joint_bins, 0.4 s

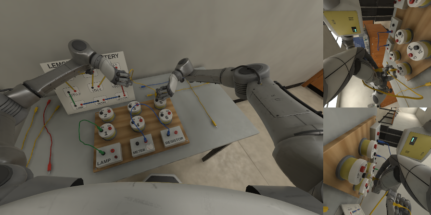R joints 74 27 -100 53 -13 87 -16, 576 52 115, -14 89 -42, -99 -15 0, 0, tips 18 40 122, 19 60 124, 7 49 67, -11 47 60. L joints 44 60 -44 89 -45 76 29, 573 168 228, 38 -74 -56, 89 46 0, 0, tips 18 -41 122, 19 -63 123, 7 -49 68, -11 -47 60. Torso joints 777. Base. Camera 130 4 616, 59 2 -81, 4 -100 0

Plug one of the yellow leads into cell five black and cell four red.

126 125 127 123 127 129 126 0 128 128 129 128 128 128 128 128 128 128 128 128 128 128 128 128 128 128 128 0 128 128 128 128 128 128 128 128 128 128 128 128 128 128 128 128
